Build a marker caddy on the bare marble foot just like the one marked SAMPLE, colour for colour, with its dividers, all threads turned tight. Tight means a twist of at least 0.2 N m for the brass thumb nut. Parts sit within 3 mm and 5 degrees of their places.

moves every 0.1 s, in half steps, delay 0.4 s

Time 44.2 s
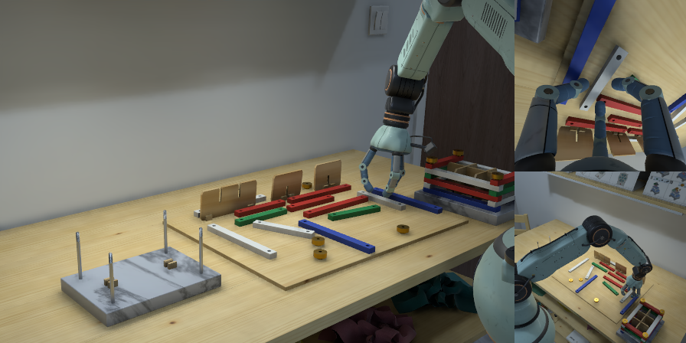C516 R573617618484598487424479438040t500472647i524514647m476514647e594499562

R518500504508500491500
R518500504508500491500
R518500504507500490500
R514500503505498491500
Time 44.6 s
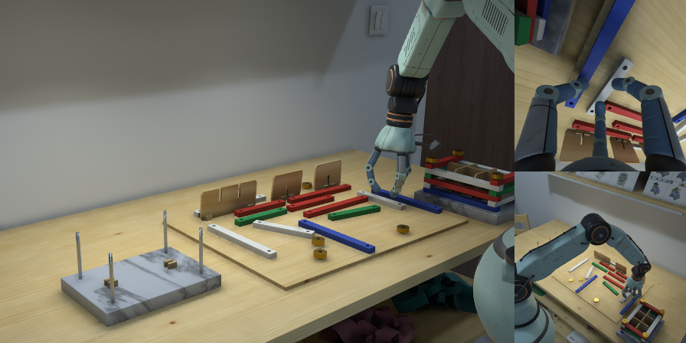C516 R578617619492599493423489437040t500472647i524514647m476514647e594496561

R510500501506500494500
hold
hold
hold
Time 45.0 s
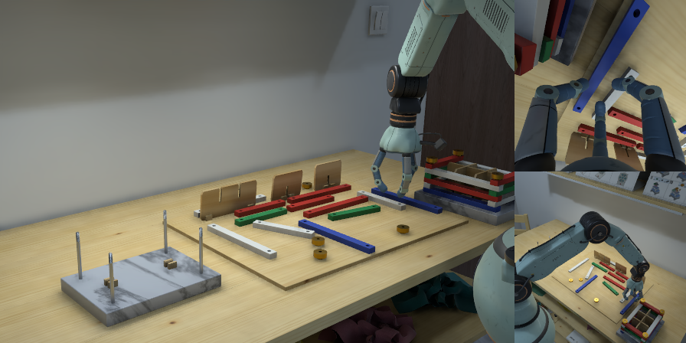C516 R582617620498600498423497437040t500472647i524514647m476514647e594494560

R500502500
R500506500
R500510500
R500512500
R500510500
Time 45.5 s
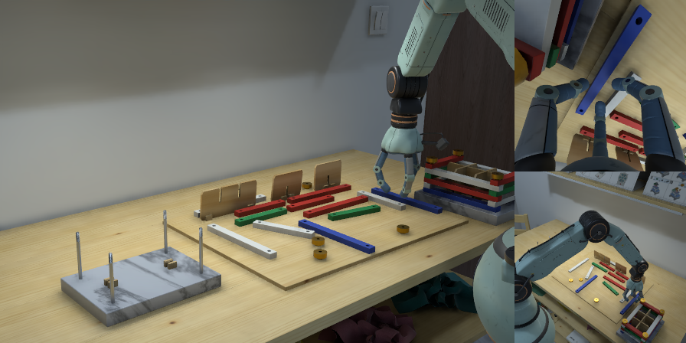C516 R583617620500600500423500437040t500472647i524514647m476514647e594494560

R500510500500498500500
R500510500
R500510500
R500510500
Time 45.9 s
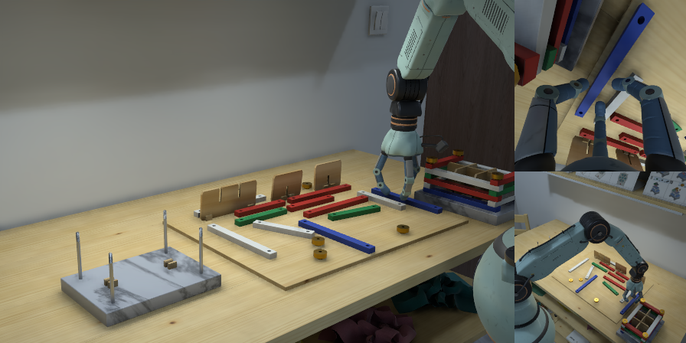C516 R583619620500600500423500437040t500472647i524514647m476514647e593495560

R500510500
R500500500
hold
hold
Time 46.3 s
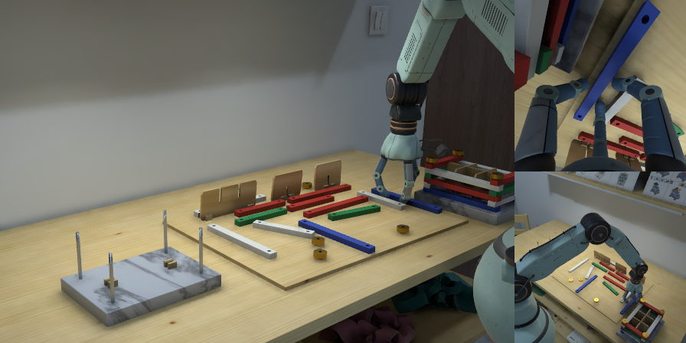C516 R583621620500600500423500436040t500472647i524514647m476514647e593496561

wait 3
Rt500501500i499499500m501499500
Rt500512500i490494500m511494500
hold
Rt500506500i494497500m506497500
Rt500503498i496497497m505497497
Rt500504497i496496497m504496496
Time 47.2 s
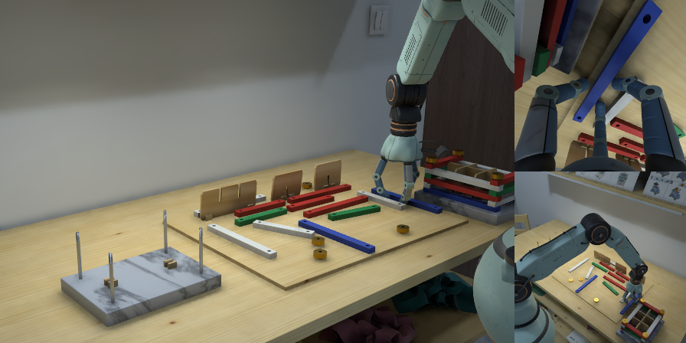C516 R583621620500600500423500436040t500472647i524514647m476514647e593497561

Rt500508497i494495497m506495497
R494488494499502501500i496495499m503495499
R486468486499506501500t500507498i497496499
R465458467500512500500i499495499
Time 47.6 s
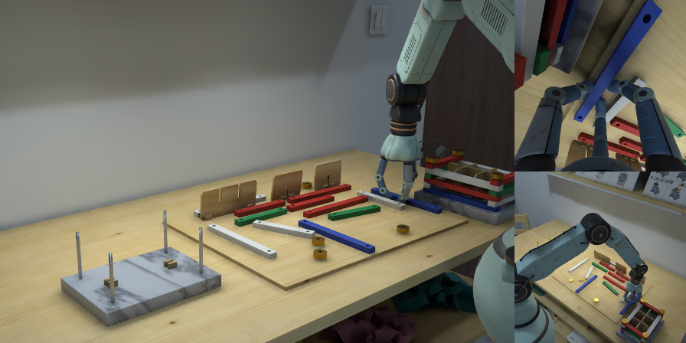C516 R583621620500600500423500436023t500480647i516510646m484511646e593497561

R441458443499520499500
R422464428499526499500i496496498m504496498
R415470421500530500500
R413474417500532500500
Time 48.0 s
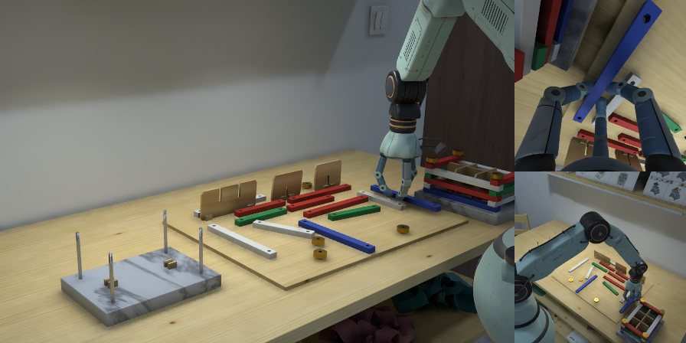C516 R581618619499600500422500438020t500480647i514510646m486510646e593494560

R412478416500532500500
R409480416497530500500
R409480416497530500500
R413482417499532501500
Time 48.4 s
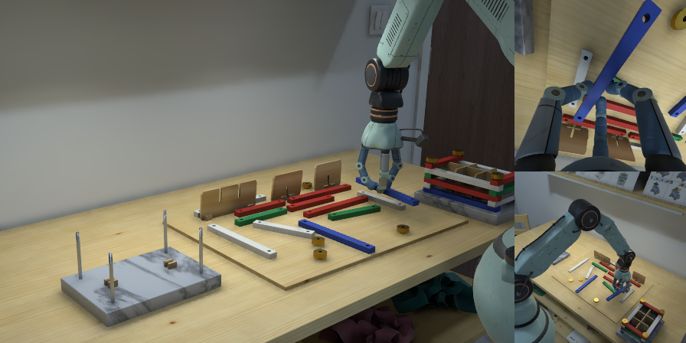C516 R566610604500600500412500453019t500480647i513510646m487510646e585484550

R413482417499532501500
R410482417500530500500
R409482416500530500500
R412482416499532501500
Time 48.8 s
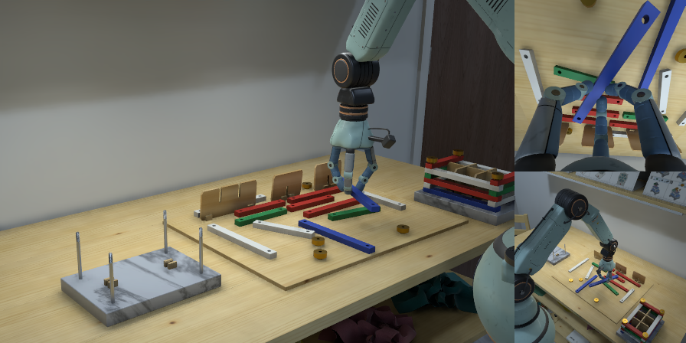C516 R546606586500600500403500475018t500480647i512510645m488510645e575477539

R415482419499532501500
R410480417499532501500
R410482417499532501500
R410482417499532501500
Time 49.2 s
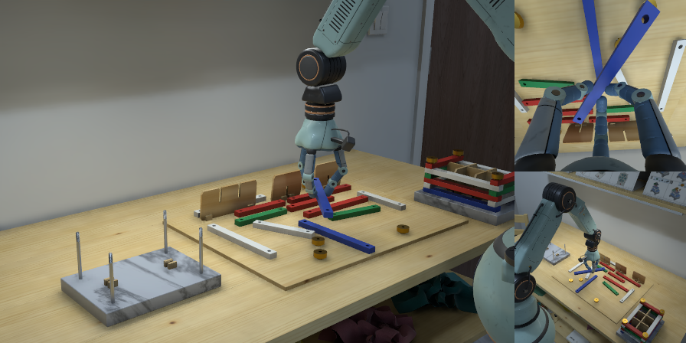C516 R527602567501600501400501499018t500480647i512510645m488509645e566474528

R412482419499530501500
R413482417499530501500
R412482416499532501500
R410482417500532500500
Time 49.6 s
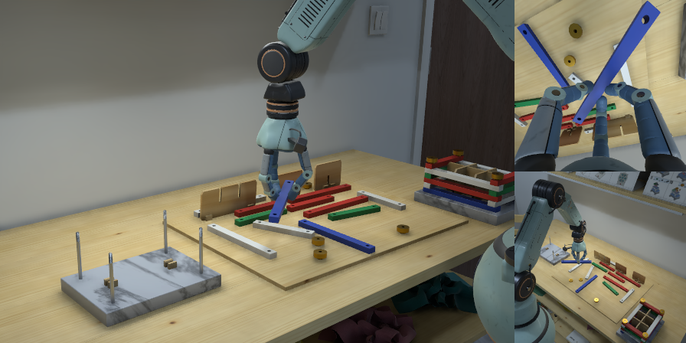C516 R505597546500600500403500526017t500480647i512509645m488509645e557474515

R413484420500530500500
R415488421499528501500
R420490424499528501500
R426494430499526501500
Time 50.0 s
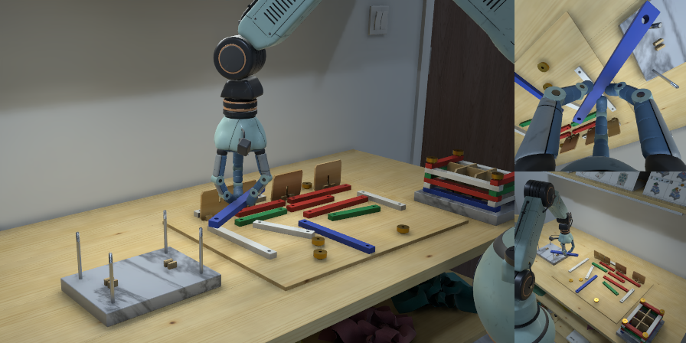C516 R488593530500600500411500545018t500480647i512510645m488510645e550476508

R429502432499524501500
R445512448499520501500
R465522467500512500500
R484520485501506501500
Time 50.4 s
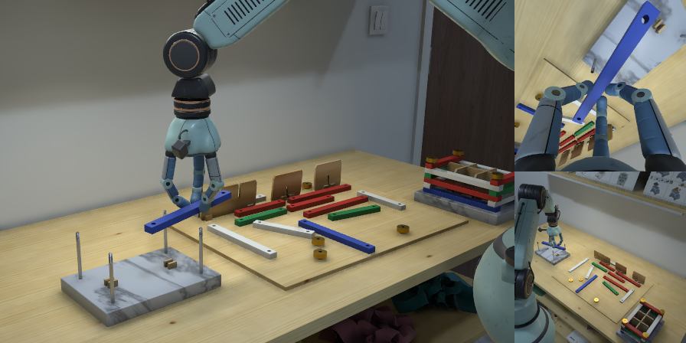C516 R469590513501600500423501564018t500480647i512510645m488510645e541483499

R494510494500502503500
R500502500
hold
hold
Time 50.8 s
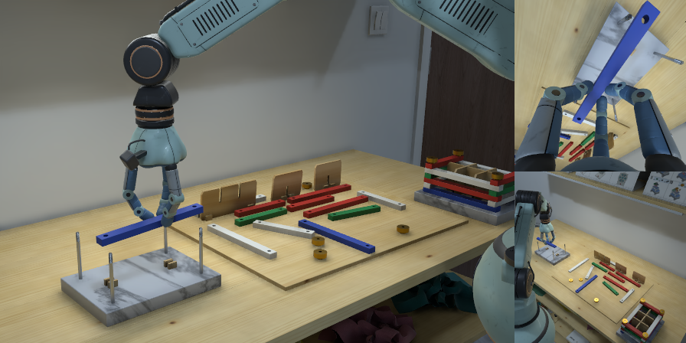C516 R457593501501600500434501575018t500480647i512510645m488510645e533492493

R503500500497500500500
R507502498496502499500
R511504497496502499500
R515506495493502499500
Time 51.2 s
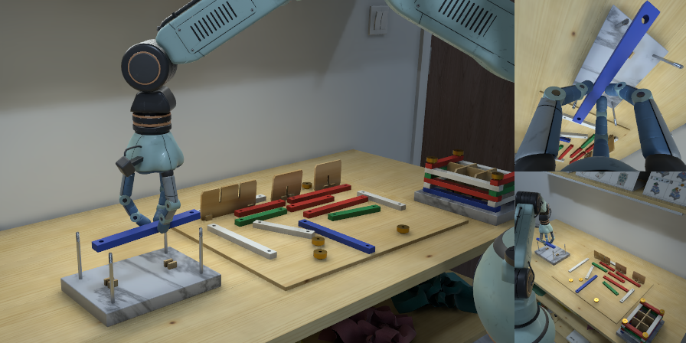C516 R457594500500600500434500575018t500480647i512510645m488510645e533492493

R513504495493502499500
R510504498494502500500
R506504500496500499500
R501504499
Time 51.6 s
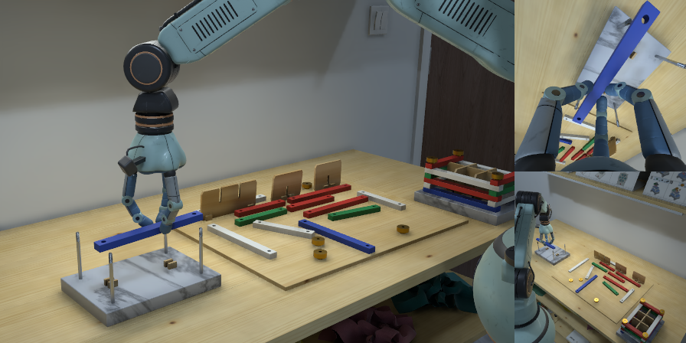C516 R458594500500600497435502576018t500480647i512510645m488510645e534492494

R500508500
R500512500
R500516500
R500516500
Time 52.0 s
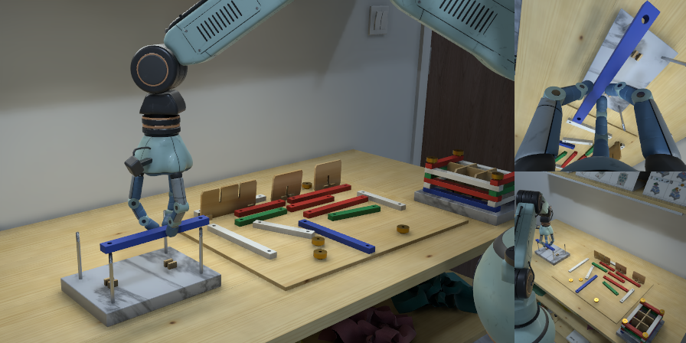C516 R460595499501600493436506576018t500480647i512510645m488510645e535491495

R500512500
hold
hold
hold
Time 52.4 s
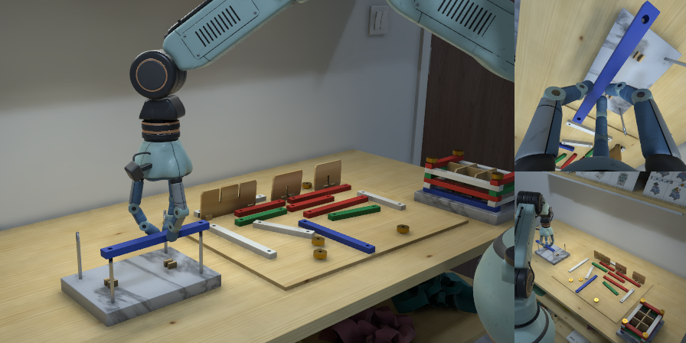C516 R460598499501600492435507576018t500480647i512510645m488510645e534492495

R500502500
R500506500
R500510500
R500510500
R500508500
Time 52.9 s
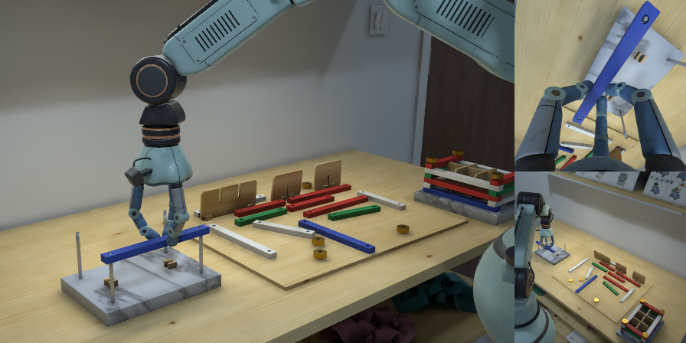C516 R460600499501600492435506576018t500480647i512510645m488510645e533493495

hold
hold
hold
R500498500500502500500
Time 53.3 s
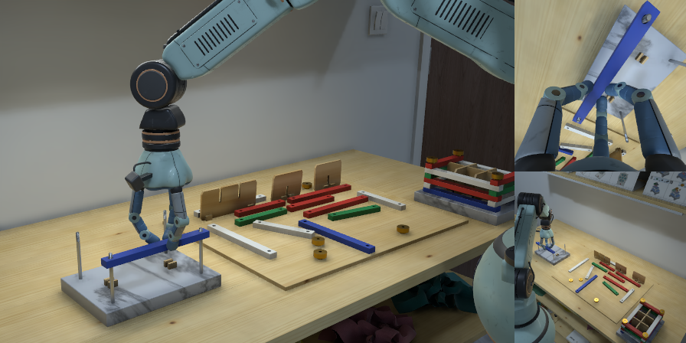C516 R460601499501600492435506576018t500480647i512510645m488510645e533494495

R499496499500502497500
R497496500500502494500
R497496500498502493500
hold
R499504499
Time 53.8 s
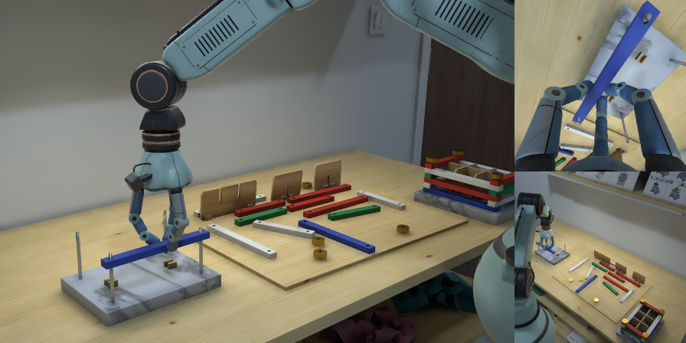C516 R460601499501600492436507577018t500480647i512510645m488510645e533494495

R499508499
R499510499
R500508500
hold
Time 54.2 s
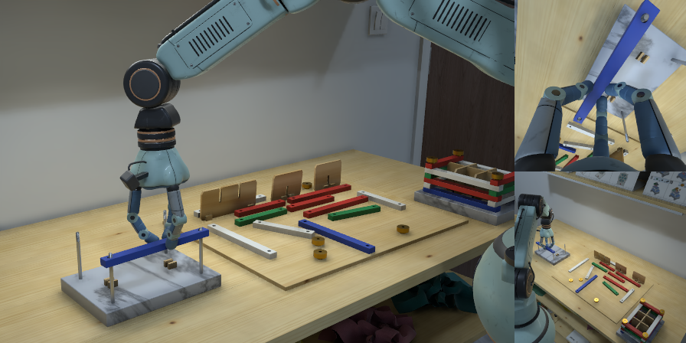C516 R460601499505600492437509577018t500480647i512510645m488510645e532496495

hold
hold
R499498499501502499500
R497494500503502497500
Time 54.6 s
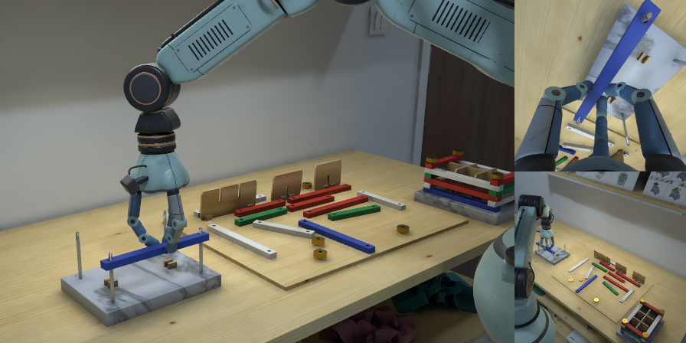C516 R460602499505600492437509577018t500480647i512510645m488510645e531497495

R499492501503502497500
R500492500503502497500
R500496500503502497500
R500504500
R500508500
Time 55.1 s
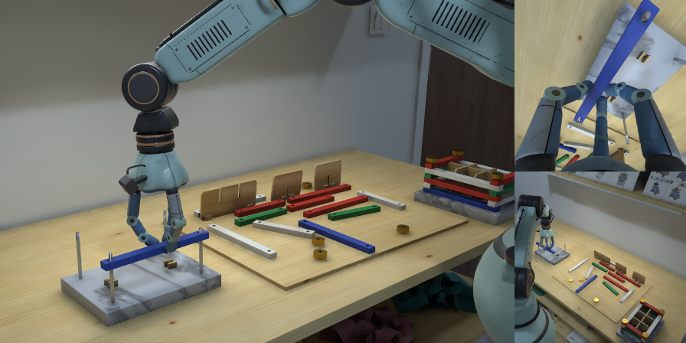C516 R460602499506600493438509578018t500480647i512509645m488510645e531497495

R500508500
R500506500
hold
hold
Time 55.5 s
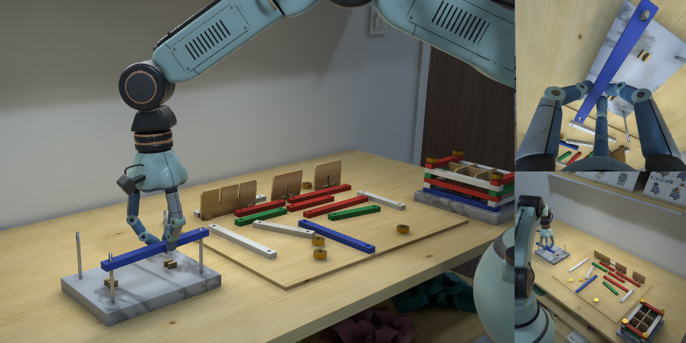C516 R460602499507600494439509579018t500480647i512509645m488510645e530498494

R500504500
R499524499
R499548499500502500500
R499560499499504501500
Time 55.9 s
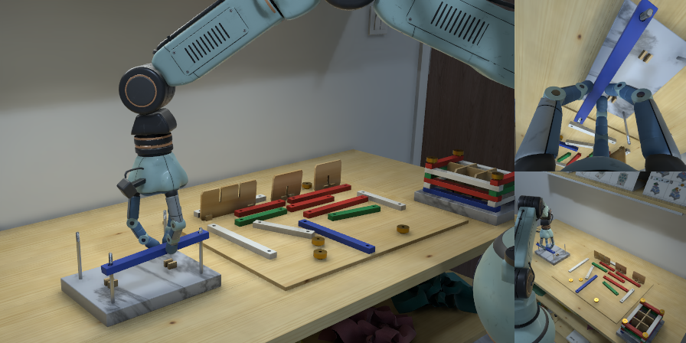C516 R460603499507600494439509579018t500480647i512509645m489510645e530498494

R499558499
R499544499i499498499m501494498
R499526499
R500512500
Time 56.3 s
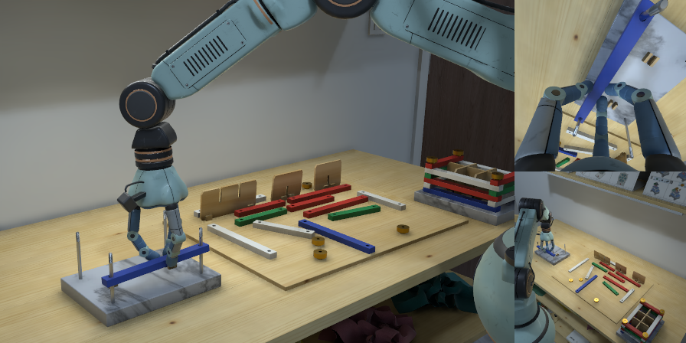C516 R460611499507600494440509579017t500480647i511509645m488510645e528503495

hold
hold
R500500500
hold
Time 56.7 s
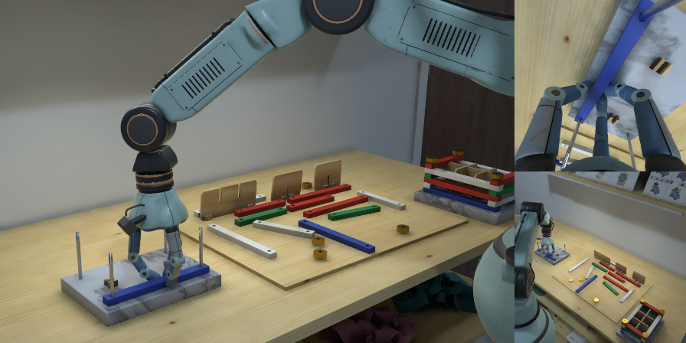C516 R460618499507600493440509579017t500480647i510509644m488510645e527507495

hold
Ri501498500m500494499
Rt500506497m501496499
R500502500t500503499i500499500m500498500
Rt500499500i500501500m499500500
Rt500497500i502502500m497501500
Rt500496500i504503500m495503500
R500502500t500492499i512505501m489505501
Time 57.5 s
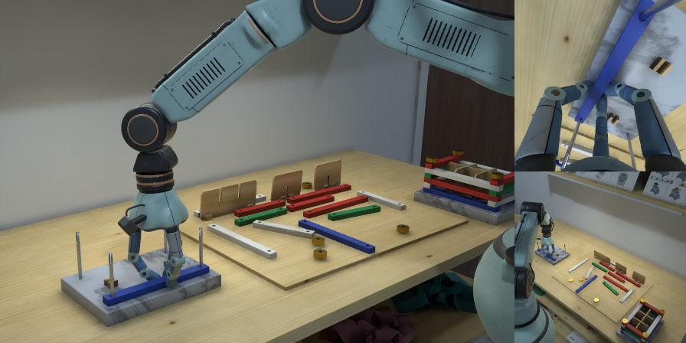C516 R460618499507600493440509579017t500480647i511509644m489510645e527507495

R500502500t500494499i515505502m486505502
Rt500497500i516505503m485505503
Ri514504503m487504503
Rt500501500i513504503m489503502
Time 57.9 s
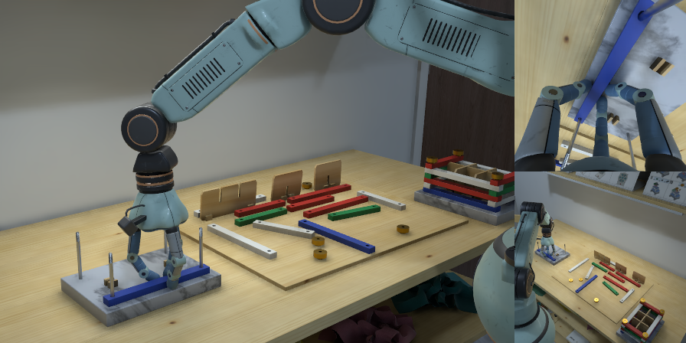C516 R460618499507600494440509580022t500476647i512511644m487511644e527507495

R500502500499500499500m491503502
R500486500i510504503m492503502
R500464500i509503503m495502502
R509434508501494501500i499500501m503499501
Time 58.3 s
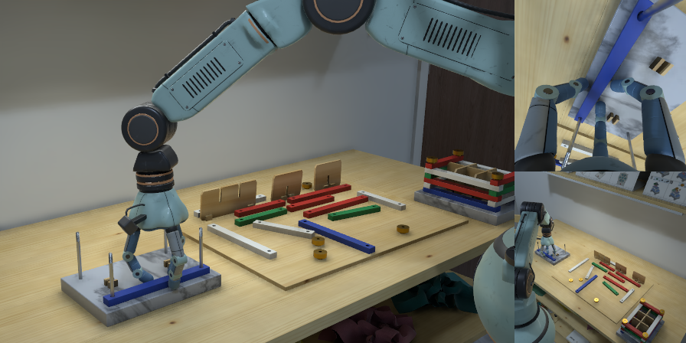C516 R460617499507600494440509580039t500471647i523513645m476514645e527507495

R523414516500486503500i493498500m506498500
R547416534500472503500i492497499m507497499
R569434552500458503500
R584452563499450504500
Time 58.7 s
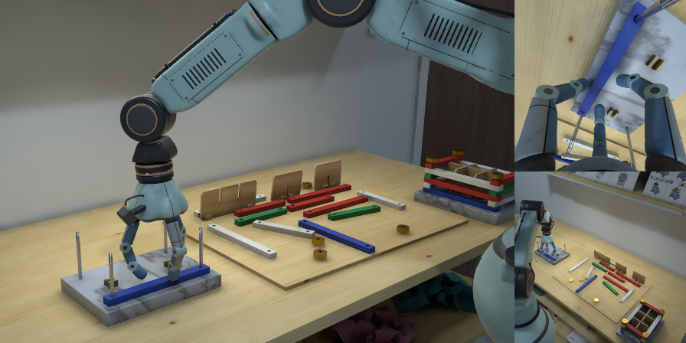C516 R460610499507600494439509579051t500472647i533517648m469517648e529501495

R589472566497448503500
R592484569499444501500
R596492570499442501500
R596498570499444501500
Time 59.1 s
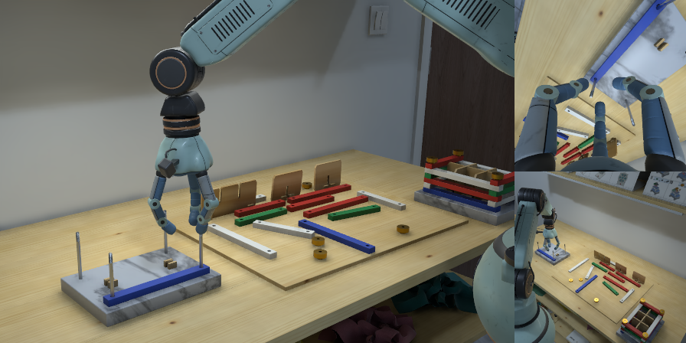C516 R472596508505600495422507562041t500472647i525514647m475514647e538487498

R595500569500444503500
R595500569500444503500
R596500570500444500500
R591502567500446500500
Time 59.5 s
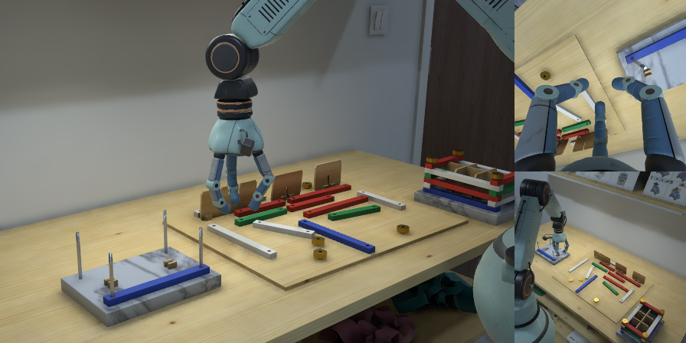C516 R492593523504600496403504524041t500472647i525514647m475514647e550474505

R589508566500446503500
R585518562500448503500
R578528558501452501500
R566540549503460500500
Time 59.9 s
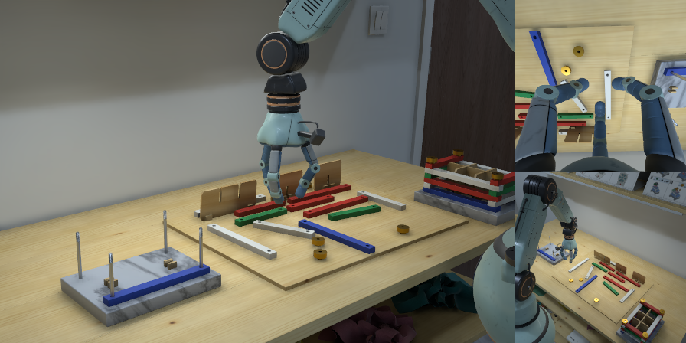C516 R516593540503600497403502477041t500472647i525514647m475514647e564467513

R556550540503466500500
R540560527501476501500
R526564519501486501500
R513560510503492500500
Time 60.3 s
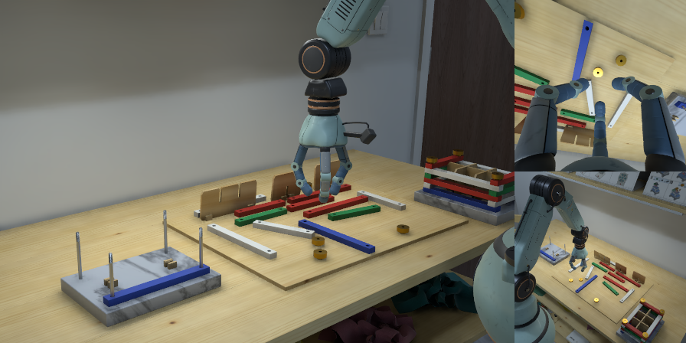C516 R531598551501600498415500447041t500472647i525514647m475514647e570466518

R506548503
R501528499
hold
R500500500
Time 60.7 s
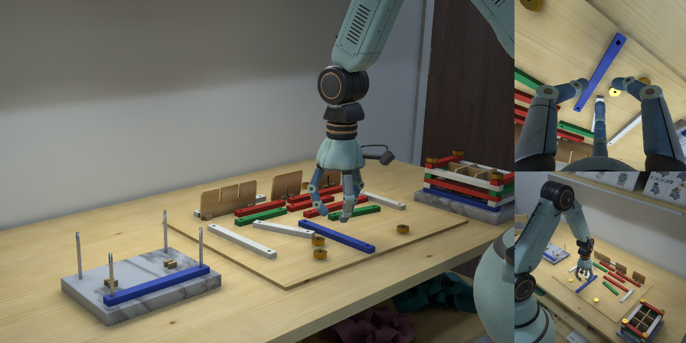C516 R539611557501600499425500434041t500472647i525514647m475514647e568472527

hold
hold
R497502503
R494506503501502501500
R494508503
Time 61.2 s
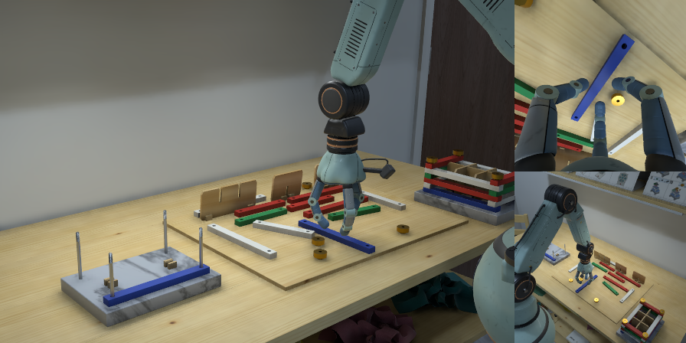C516 R540616557501600500425500434041t500472647i525514647m475514647e566476530

R494508503500502500500
R497510503
R499510501
R500510500
R501510499
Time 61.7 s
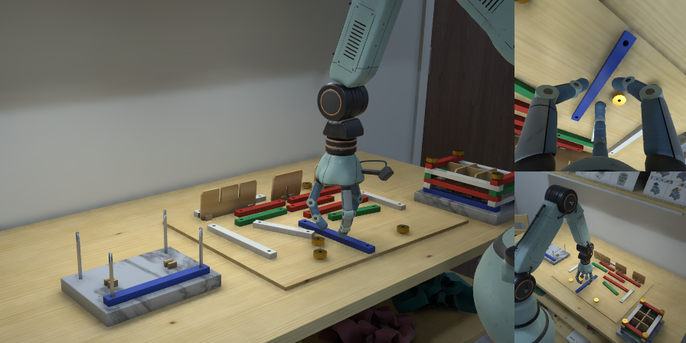C516 R539617558500600500424500435041t500472647i525514647m475514647e565477531

R501512499
R500512500
R499510501500500503500
R500508500
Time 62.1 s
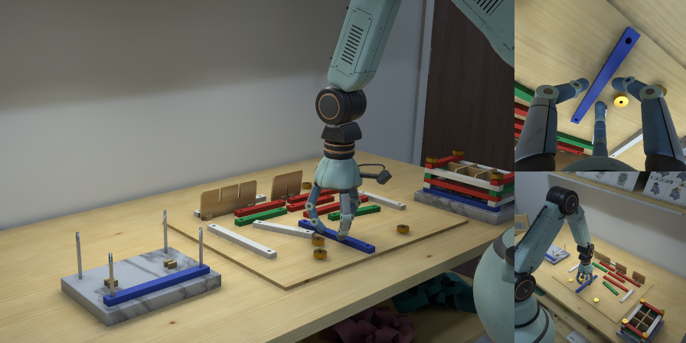C516 R538619558500600500424500435041t500472647i525514647m475514647e564479532

R501506499
R500500500i499500500
hold
hold
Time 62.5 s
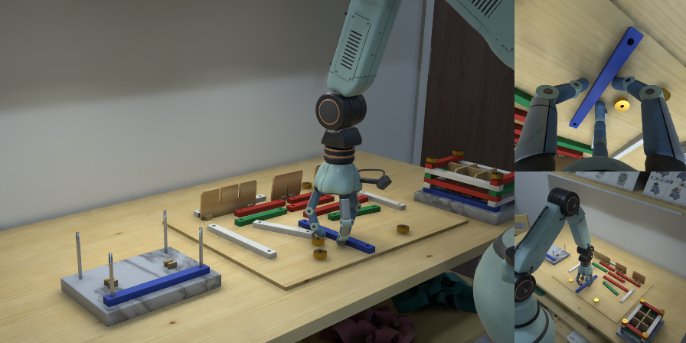C516 R538622558500600500424500435041t500472647i525514647m475514647e563480533

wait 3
Rt500507500i494496500m507497500
Rt500512500i489494500m511494500
Rt500512500m511494500
Rt500503499i495497498m505497498
R500496500t500504497i494496496m504497496
R496476499500498500500m502496497
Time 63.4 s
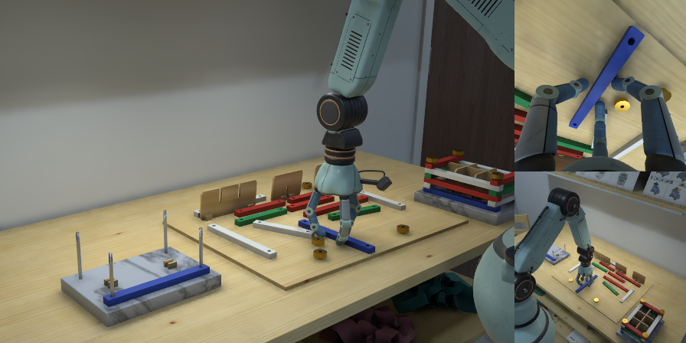C516 R538622558499600500424499435038t500473647i524514647m476513647e563481533

R489454495500494500500t500508498i494495498m506495498
R466438484501484499500t500508498
R441430472501472499500
R421438464500462500500
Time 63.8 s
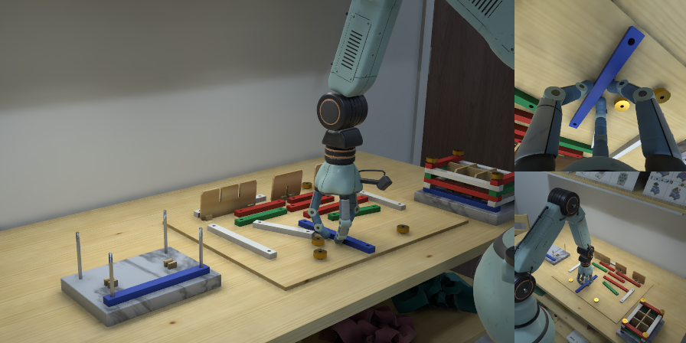C516 R538621558499600500424499435023t500479647i516510646m485510646e563480533

R407448458499454499500
R400456454499450499500
R400464454499452501500
R397470451499452501500
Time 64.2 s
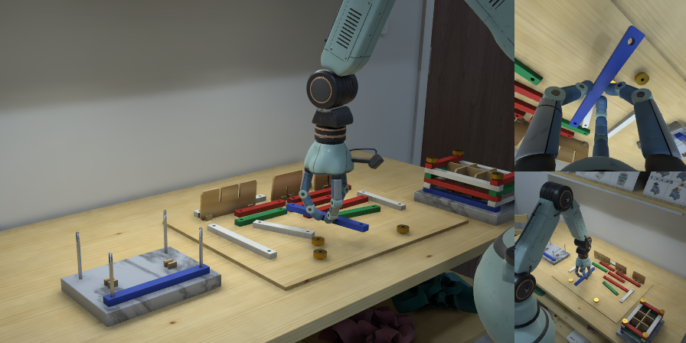C516 R531609555500600501432500426018t500480647i512509645m488510645e565473525

R397472451499450501500
R397472451500450500500
R397470451500450500500
R397472451499450501500
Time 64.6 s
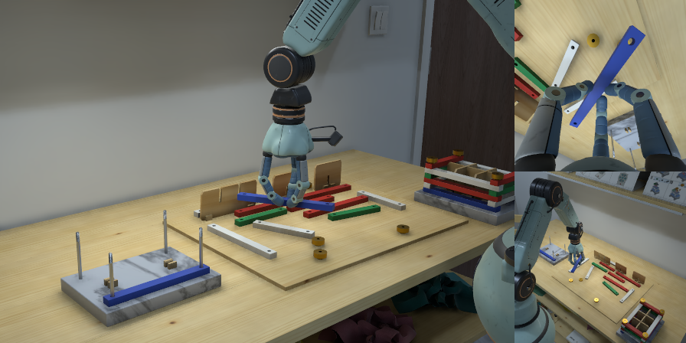C516 R510599545500600500463501407017t500480647i511509645m489509645e559472516

R397472451499450501500
R398476453499450501500
R403480454499452501500
R406488457499454501500
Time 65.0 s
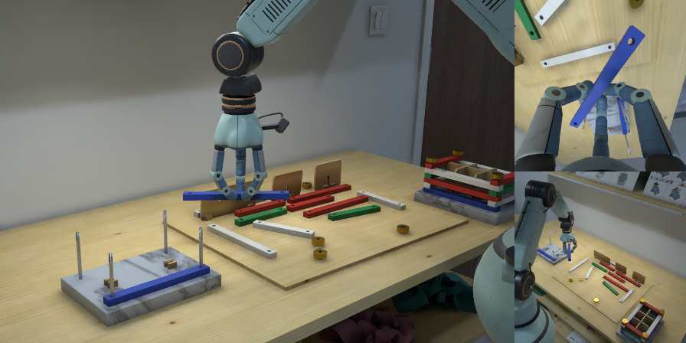C516 R484591533501600501505501400016t500480647i511509645m489509645e548478508

R413498458500458500500
R424516464500464500500
R439532472500470503500
R463540484500482503500
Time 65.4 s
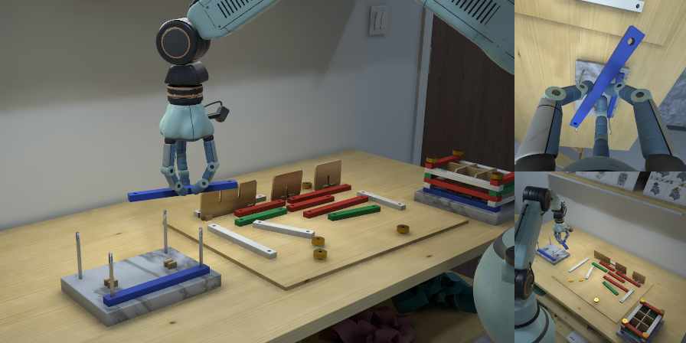C516 R462586522501600500541500409017t500480647i511509645m489509645e537490503

R484536493
R496520499499498501500
hold
hold
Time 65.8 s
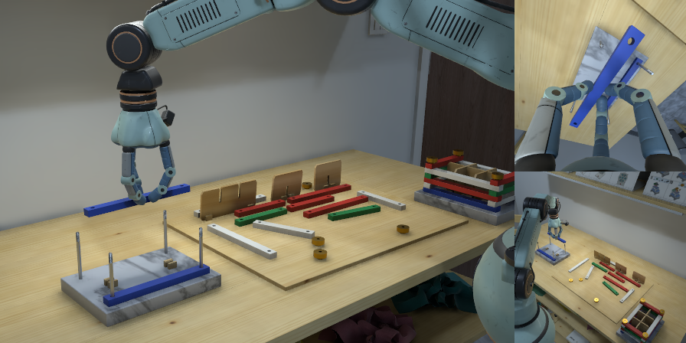C516 R448589515501600500562500421017t500480647i511509645m489510645e529503500

hold
R496502502501502501500
R492502503502502504500
R489504506503500506500
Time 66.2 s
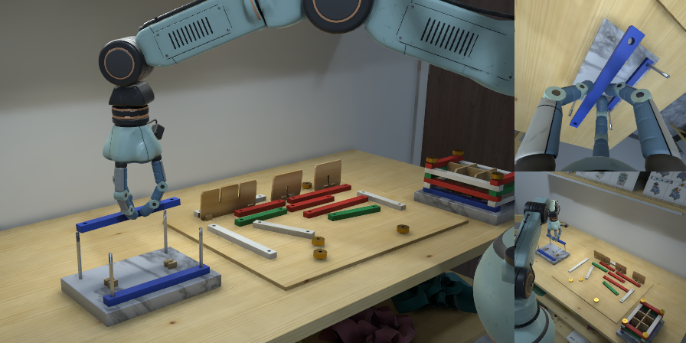C516 R446594515501600500565500424017t500480647i511509645m489510645e527507499

R489504506504500507500
R490504504503500506500
R492504503502500504500
R494506503
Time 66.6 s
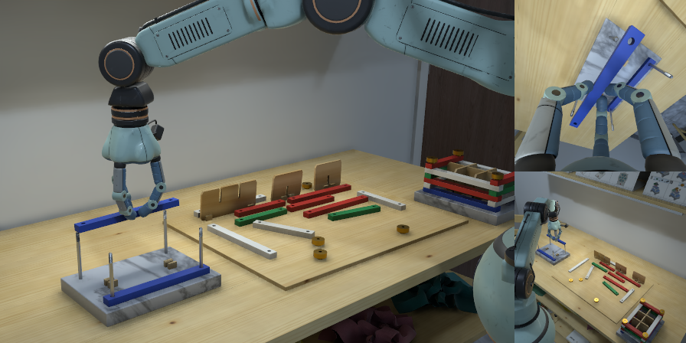C516 R445594515499600500564501423017t500480647i511509645m489510645e527507499

R499506501
R500510500
R500514500
R500516500
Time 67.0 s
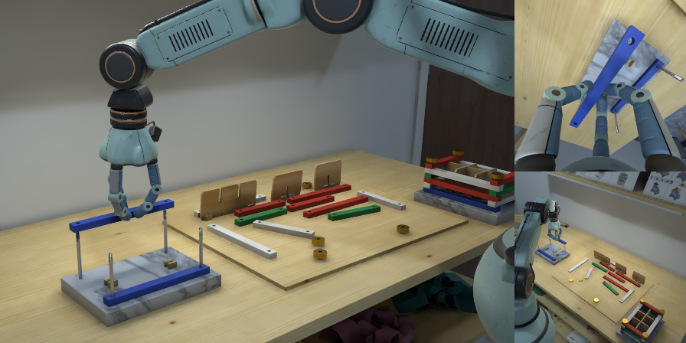C516 R443595516495600503564505423017t500480647i511509645m489510645e527508499

R500514500
hold
R500502500
hold
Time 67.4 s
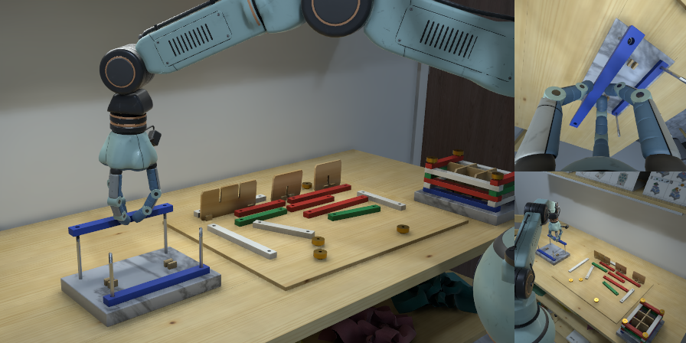C516 R443598516495600503564505423017t500480647i511509645m489510645e527509499

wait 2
R500502500501500501500
R500504500
R501506499
R501508499
